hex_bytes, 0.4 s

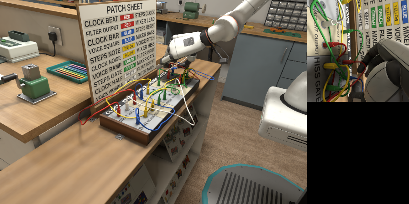R 114 339 891, -15 78 61, -98 -4 -20, 12, tips 24 43 154, 25 90 157, 8 62 107, -14 57 94, -30 55 84. Base. Camera 421, 3 51 86, 100 -6 0

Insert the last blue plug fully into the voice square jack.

73D8056557C97B182FE9B800800800800800800800800800800800800800800800800800800
